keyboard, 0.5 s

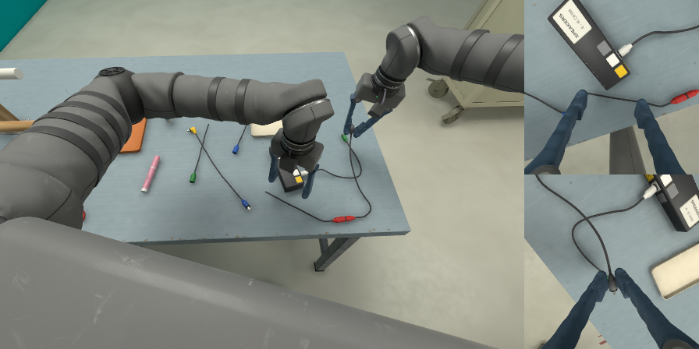R 255 516 469, -13 99 4, -96 -14 25, 12. L 70 535 306, 0 100 -1, 87 0 -50, 78. Camera 612, 0 85 53, 100 0 0

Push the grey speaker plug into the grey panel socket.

R> x12 L> d12 f6 w22 q33
